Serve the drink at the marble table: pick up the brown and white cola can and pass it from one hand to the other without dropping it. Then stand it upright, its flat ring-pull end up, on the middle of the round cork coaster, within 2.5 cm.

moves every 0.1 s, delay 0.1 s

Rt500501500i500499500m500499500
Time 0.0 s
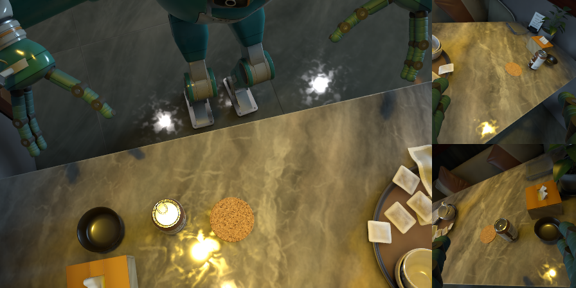C573 R440651304547557433412541474126t500425646i512574647m488574647e376676369 L568654338457555428410476536126t500575645i512426647m488426647e643671405

R503504498t500509500i500491500m500491500
R508509495500499502500t500512500i500488500m500488500
R514516491501496506500t500511499i500489499m500489499
R520522488501493510500t500505500i500501500m500501500
R524526485501491513500t500505502i500496501m500496501
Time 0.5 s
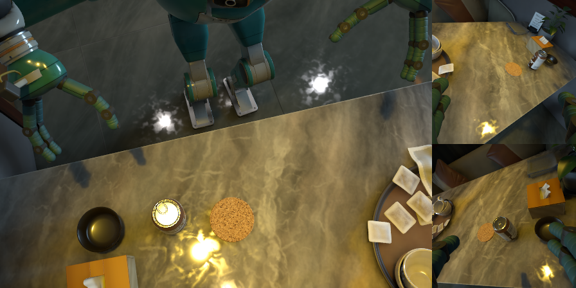C573 R446657300545562436411534470106t500438646i512562647m488562647e376674367 L568654338457555428410476536126t500575645i512426647m488426647e643671405

R525528484502489514500t500498500i500496500m500496500
R525529484502488514500t500500499i500497499m500497499
R524529483502488514500t500502499i500498499m500498499
R524529483502488514500t500509501i500494501m500494501
R523530483502487514500t500519501i500486501m500486501
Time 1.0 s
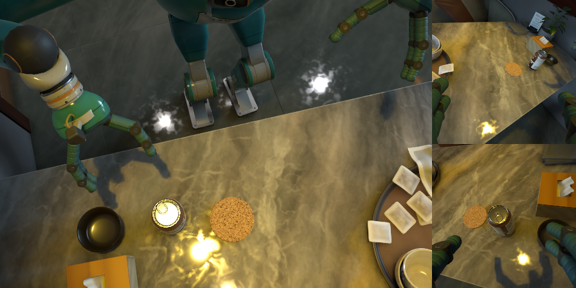C573 R457671293540574447413514453101t500440646i512558647m488558647e377661361 L568654338457555428410476536126t500575645i512426647m488426647e643671405

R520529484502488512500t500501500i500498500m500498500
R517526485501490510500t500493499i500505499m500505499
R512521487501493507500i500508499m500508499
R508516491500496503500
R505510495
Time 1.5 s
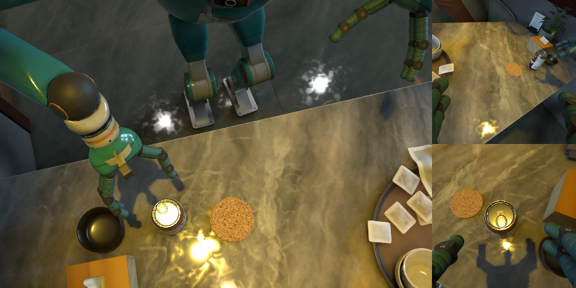C573 R466685285534583456421500438098t500441646i512557647m488557647e385635354 L568654338457555428410476536126t500575645i512426647m488426647e643671405

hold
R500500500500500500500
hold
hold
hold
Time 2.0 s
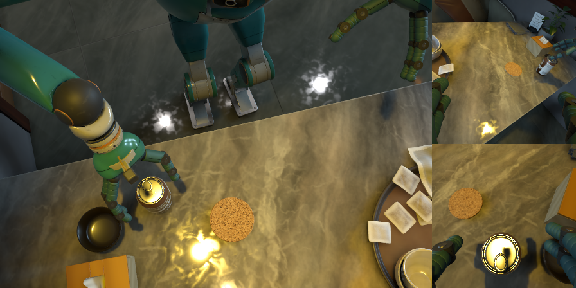C573 R467687284534583456422500438100t500441646i512557647m488557647e387632353 L568654338457555428410476536126t500575645i512426647m488426647e643671405

R497500505t500504500i500497500m500497500
R494502510501501500500t500506500i500495500m500495500
R489506518502502500500t500502500i500499500m500499500
R486511522502503501500t500507501i500495501m500495501
R491520514502503501500t500500499i500498500m500498500
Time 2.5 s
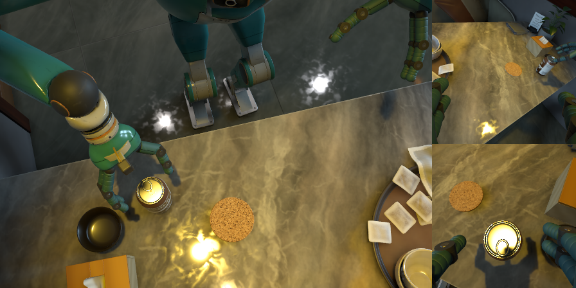C573 R464689290534584457421501439093t500445646i512555647m488555647e382641355 L568654338457555428410476536126t500575645i512426647m488426647e643671405

R500526502501503502500t500503500i500495500m500495500
R506525494t500510500i500489500m500489500
R507521491t500501500i500498500m500498500
R506516491t500497500i500503500m500503500
R505513493i500506500m500506500
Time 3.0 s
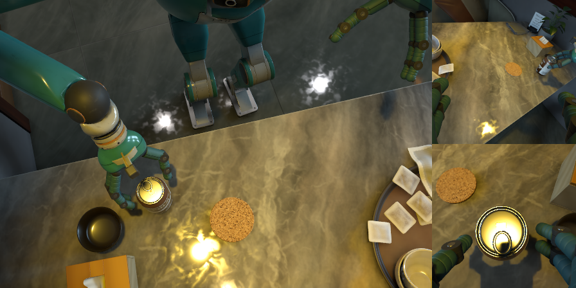C573 R465701289530585457419500442081t500450646i512548647m488548647e386634354 L568654338457555428410476536126t500575645i512426647m488426647e643671405

R503509495
R502506497
hold
hold
hold
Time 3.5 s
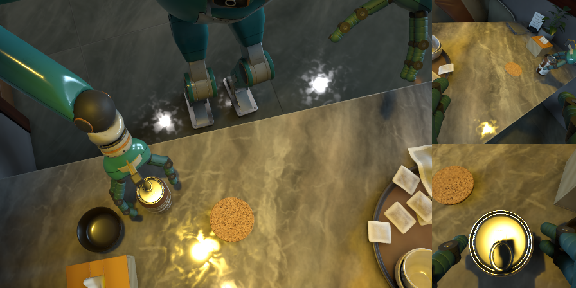C573 R465704288531585457418500442088t500447646i512552647m488552647e390627352 L568654338457555428410476536126t500575645i512426647m488426647e643671405

Rt500509500i500492500m500492500
Rt500513500i500489500m500489500
Ri500489500m500489500
Ri500489500m500489500
Rt500495500i500499500m500499500
Rt500503499i500495499m500495499
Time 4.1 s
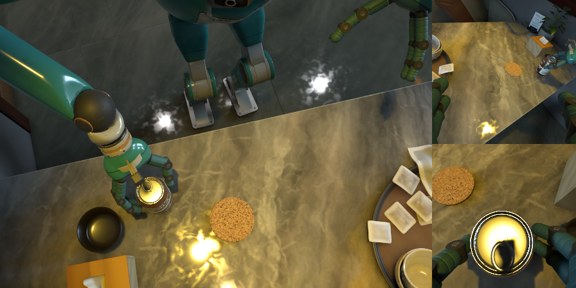C573 R466704288531585457419500442065t500458646i512540647m488540647e390627352 L568654338457555428410476536126t500575645i512426647m488426647e643671405

Rt500518497i500484497m500484497
Rt500530493i500477495m500477495
hold
R500500500t500529493i500478495m500477495
Rt500528493i500479495
Rt500527494i500479496m500478496
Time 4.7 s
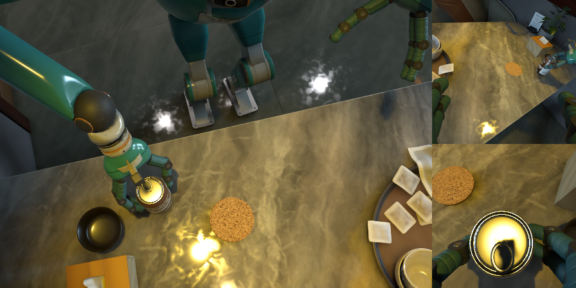C573 R466704288531585457418500442058t500460645i512534646m488535646e390627352 L568654338457555428410476536126t500575645i512426647m488426647e643671405

Rt500526494i500480496m500479496
hold
Rt500525495i500481496m500480496
R500496500 L499502498t500492500i500508500m500508500
R500488500 L496504496500501499500t500488500i500512500m500512500
R501476500500498499500 L493507493500503498500t500489500i500511500m500511500
R503463501499494498500 L490510489500506496500t500492500i500505500m500505500
R510458503498490498500 L488513486499509494500t500496502i500504501m500504501
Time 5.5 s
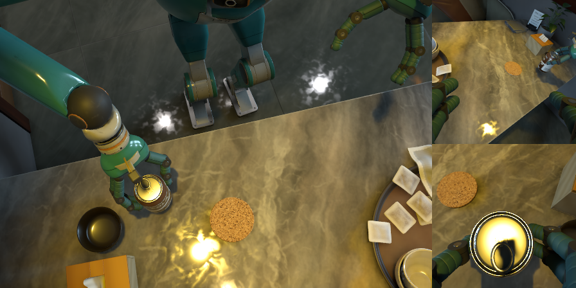C573 R466697288532585458420501440058t500460645i512534646m488535646e387631353 L566656336456556430411478539108t500563646i512438647m488438647e643671404

R519462506497485498500 L487514485499511493500t500503500i500502500m500502500
R528471508497483497500 L488515485499512493500t500501499i500503499m500503499
R535481509497482496500 L487515485499512493500t500498498i500502499m500502499
R539489510497482496500 L486515485498513492500t500497500i500501500m500501500
R541494511497482496500 L486516485498513492500t500486501i500510501m500510501
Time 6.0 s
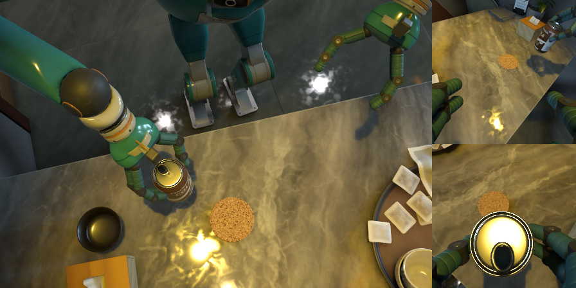C573 R479682292547581465440500420058t500460645i512534646m488535646e389627354 L558664328449561439419490558101t500561646i512442647m488442647e639674395

R541498511497482496500 L486516485498512493500t500499500i500499500m500499500
R541501511498483496500 L486515486498512493500i500498499m500498499
R540503511498483496500 L486515486498513493500i500495499m500495499
R541503511499482495500 L487516486498513493500i500498500m500498500
R540503511499482495500 L487516487498512493500
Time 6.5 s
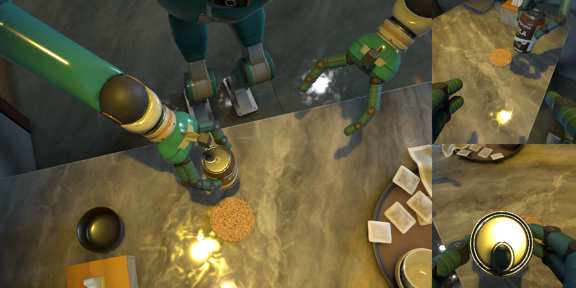C573 R501682298561576479468500405058t500460645i512534646m488535646e403614347 L551672321444566450435503576100t500559646i512442646m488442646e633677386

R540504511499482495500 L487515488498512494500
R538504511499484495500 L488513489498510495500
R535503510500487496500 L489513491498508496500
R529501508500491497500 L491511493498506497500
R521501506 L493508494
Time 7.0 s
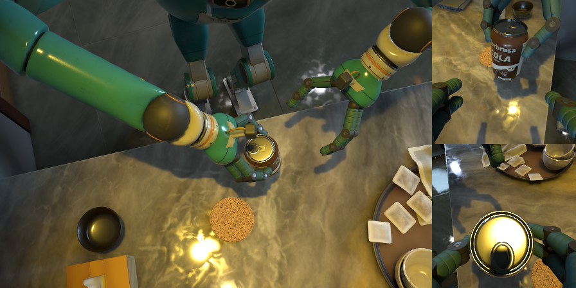C573 R523684304570571498498500400058t500460645i512534646m488535646e418618335 L544681315442570458452512587100t500559646i512442647m488442647e627680378

R512500504500499499500 L495505497
L498502499
R500499500
hold
hold
L497503498t500493500i500508500m500508500
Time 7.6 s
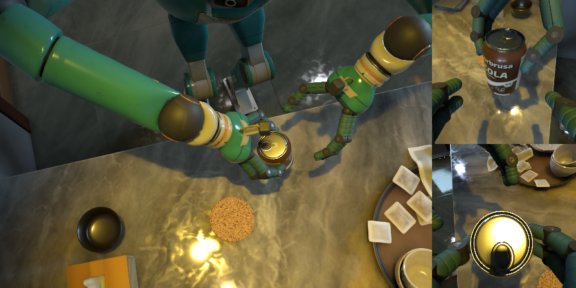C573 R526684305571571499499500400058t500460645i512534646m488535646e421617334 L542682314442570458452512587100t500559646i512442647m488442647e626681377

L493507495i500511500m500511500
L488513490t500495500i500504500m500504500
L484517488i500504500m500504500
L483518488500500499500
L485517489t500498500i500503500m500503500
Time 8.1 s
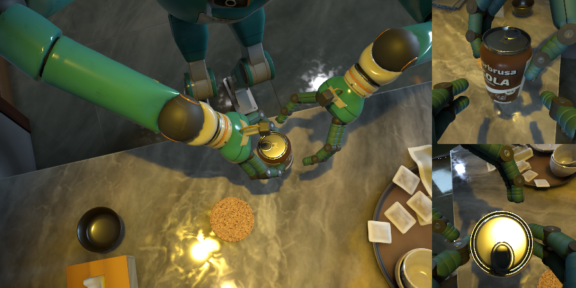C573 R526684305571571499499500400058t500460645i512534646m488535646e421617334 L538687310442570459452512587086t500553646i512450647m488450647e622684374

L488514491t500496500
L491511494t500499500
L494508496500500500500t500496500i500504500m500504500
L496505497t500498500i500501500m500501500
L498502498t500496500i500503500m500503500
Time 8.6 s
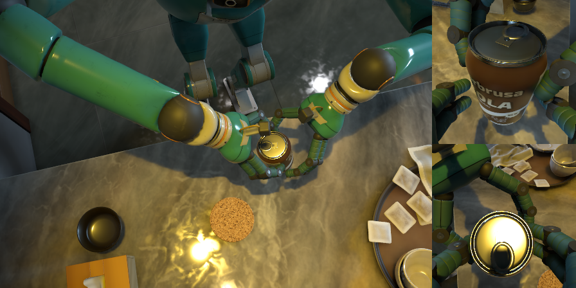C573 R526684305571571499499500400058t500460645i512534646m488535646e421617334 L532694306443571459453512587080t500550646i512453647m488453647e618687371

Lt500499500i500499500m500499500
L500500501
Lt500494500i500508500m500508500
Lt500489500i500512500m500512500
Lt500489500i500512500m500512500
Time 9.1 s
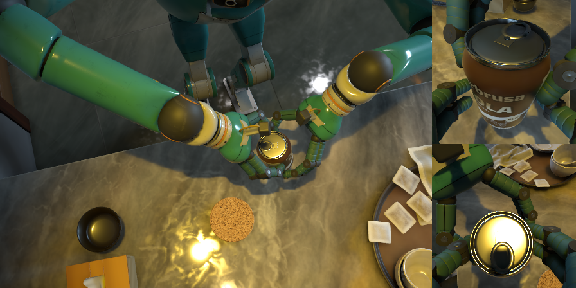C573 R526684305571571499499500400058t500460645i512534646m488535646e421617334 L531695306443571459452512587074t500547646i512455647m488455647e617687371

Lt500498500i500502500m500501500
L500500500t500489498i500508498m500507498
Lt500478495i500516497m500515497
Lt500473493i500521496m500520496
hold
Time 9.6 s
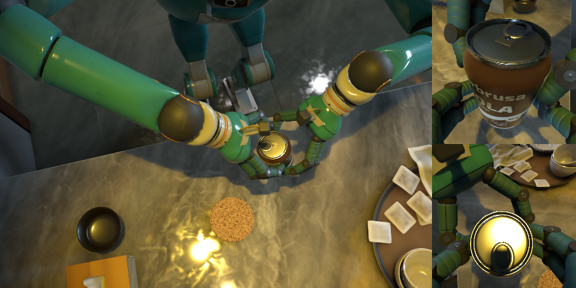C573 R526684305571570499499500400058t500460645i512534646m488535646e421617334 L531695305443571459452512587059t500539645i512462646m488463646e617687371

Lt500472493i500524495m500522496
Li500523495
Lt500473493
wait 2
R500500500t500512499i500491499m500490499 Lt500474494i500522496m500520496
Rt500499500i500499500m500499500
Rt500499500i500501500m500501500
Rt500498500i500503500m500503500 Li500521496
R500500501t500497500i500504500m500504500
Rt500495500i500508500m500507500
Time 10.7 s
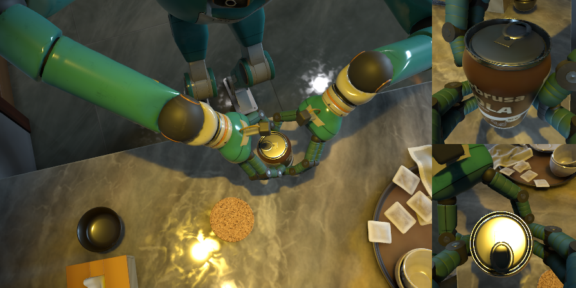C573 R526684305571570499499500400064t500457645i512537647m488538647e421617334 L531695305443571459452512587058t500539645i512463647m488464646e617687371

Rt500497500
Rt500501500
R498498500t500495500i500508500m500508500
R494494500t500486500i500516500m500516500
R488488500t500480500i500520500m500520500
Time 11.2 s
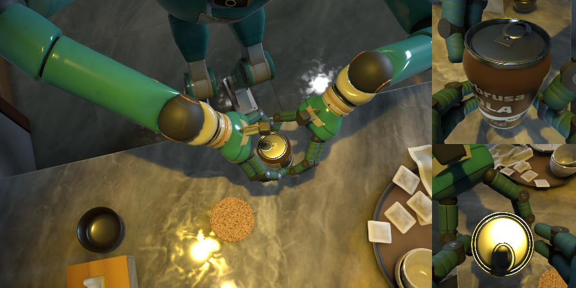C573 R526684305571570499499500400075t500453646i512545647m488545647e420617334 L531695305443571459452512587058t500539645i512463647m488464646e617687371

R481481500
R473476499 L498499498
R465473498 L494500493500499501500
R458475496500501500500 L488501485500496503500
R453479493500503500500m500501500 L483503477500492505500
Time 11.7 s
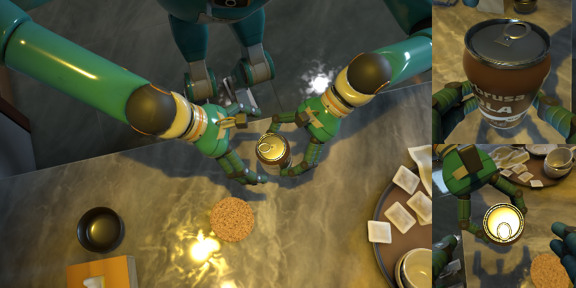C573 R514673305571570499498500400114t500434646i512565647m488564647e409618340 L530695304443571458452512587058t500539645i512463647m488464646e616687370

R451485490500505500500 L478504472499489507500
R450490488500506499500 L476506469498487508500
R450493488500506499500 L475509469498487509500
R450494488500506500500 L476512469498487509500e470519493
R451494487500506500500 L478515473498487508500
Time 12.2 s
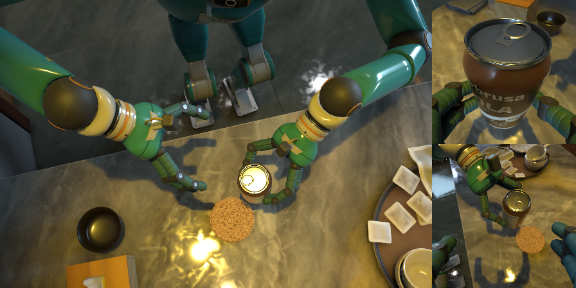C573 R488666299572569492490500401115t500433646i512565647m488565647e389629352 L518698289443563446435506576058t500539645i512463647m488464646e604692364

R451495487500506499500 L482517477498489507500
R455495488500505499500 L487519483498492505500
R462495490500504500500 L491520489498496503500
R471497493e494508508 L495517494
R480498495500501500500 L499512498
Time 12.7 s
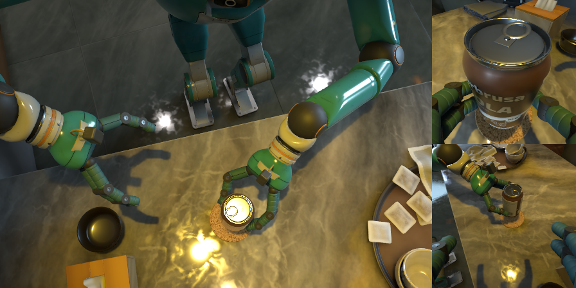C573 R464663293572568485480500402115t500433646i512565647m488565647e380642360 L510708278447555436423500564058t500539645i512463647m488464646e592701363

R489499497500501500500 L500507500
R496499499
hold
hold
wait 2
L500498500
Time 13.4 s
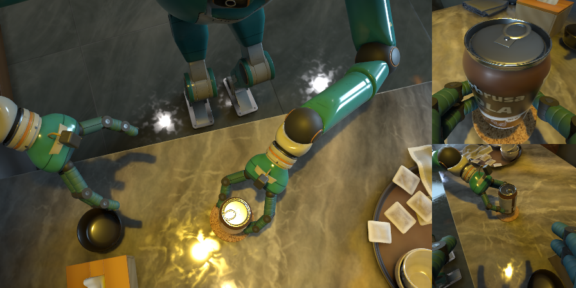C573 R458663291571568484479500402115t500433646i512565647m488565647e378643361 L509711277447555435423501564058t500539645i512463647m488464646e591703364

hold
hold
hold
L500500501500499500500
L500502501
L500503501
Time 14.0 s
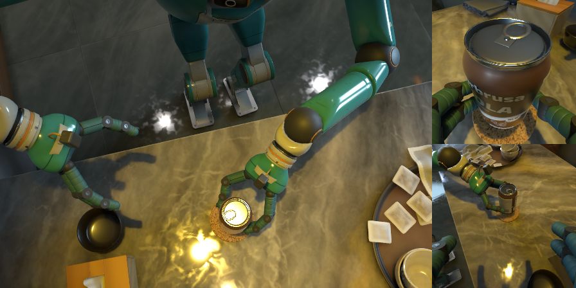C573 R458663291571568484479500402115t500433646i512565647m488565647e378643361 L509711277447555435423501563058t500539645i512463647m488464646e591703364

L500504501
L500505501
L500505501
L500504501
L500504501
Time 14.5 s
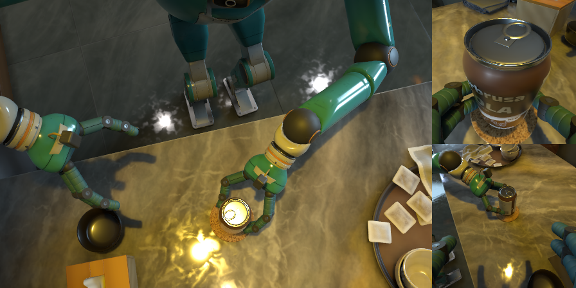C573 R458663291571568484479500402115t500433646i512565647m488565647e378643361 L509714277447555435423501563058t500539645i512463647m488464646e591704365

L500505501
L500507500
L500500500
hold
hold
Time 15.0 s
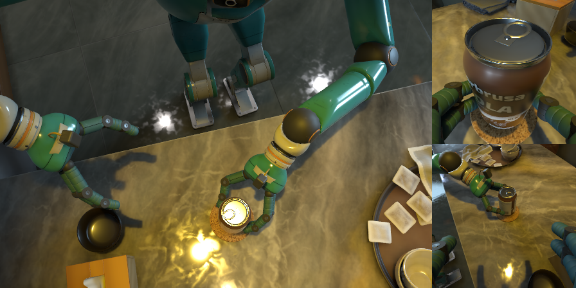C573 R458663291571568484479500402115t500433646i512565647m488565647e378643361 L509714277447555435423501563058t500539645i512463647m488464646e591704365

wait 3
Lt500486498i500512499m500511499
Lt500499500i500501500m500501500
Lt500501500i500499500m500499500
Lt500502500i500498500m500498500
Lt500503500i500497500m500497500
Lt500505500i500495500m500494500
Lt500504500i500496500
Lt500502500m500497500
L501499502t500506500i500494500m500493500
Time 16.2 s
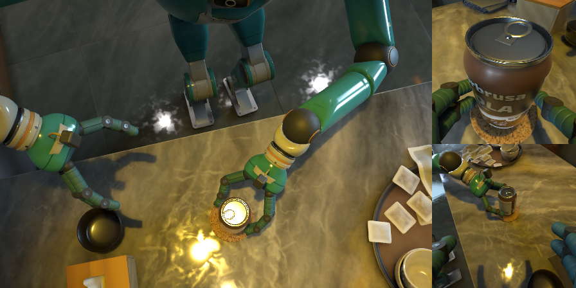C573 R458663291571568484479500402115t500433646i512565647m488565647e378643361 L509714277447555435423501563071t500545645i512457647m488457647e591704365

L503496505t500514500i500486500m500486500
L508492509t500521500i500479500m500480500
L512487514t500515500m500484500
L516480520t500509500
L520474525t500503500
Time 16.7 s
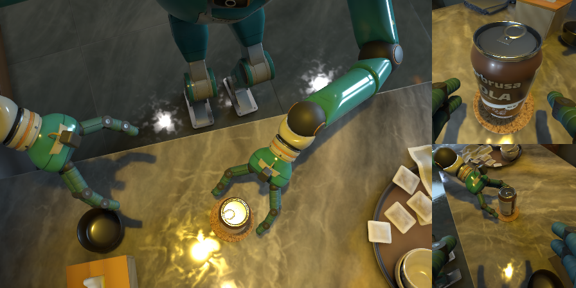C573 R458663291571568484479500402115t500433646i512565647m488565647e378643361 L512711281447555435423501563109t500564646i512437647m488438647e595704367

L522471528
L522469528
L520470525
L517473521
L513479516
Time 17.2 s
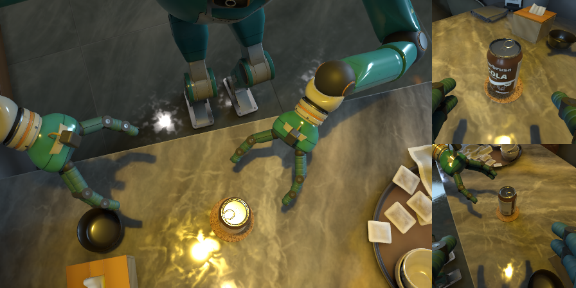C573 R458663291571568484479500402115t500433646i512565647m488565647e378643361 L523696295447554435422501563115t500567646i512435647m488435647e608700371

L508486510
L504492506
hold
hold
hold
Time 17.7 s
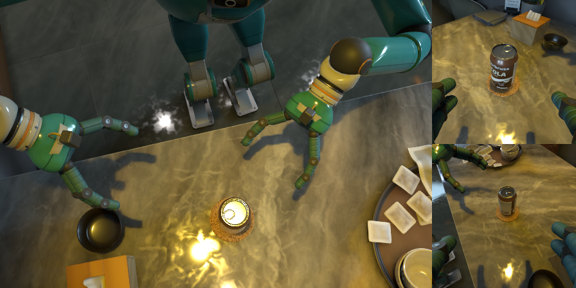C573 R458663291571568484479500402115t500433646i512565647m488565647e378643361 L527689300447555435422501563115t500567646i512435647m488435647e612696372

hold
hold
L500501499
hold
L500501500
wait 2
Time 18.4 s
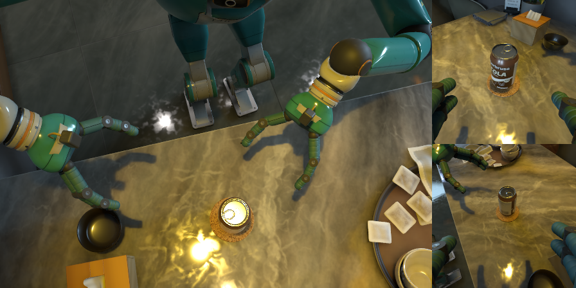C573 R458663291571568484479500402115t500433646i512565647m488565647e378643361 L527689300447555435423501563115t500567646i512435647m488435647e612696372

hold
hold
hold
hold
hold
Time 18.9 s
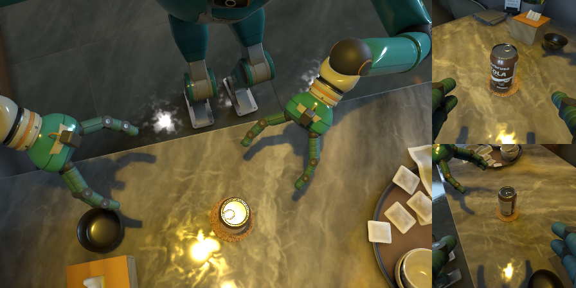C573 R458663291571568484479500402115t500433646i512565647m488565647e378643361 L527689300447555435423501563115t500567646i512435647m488435647e612696372

done
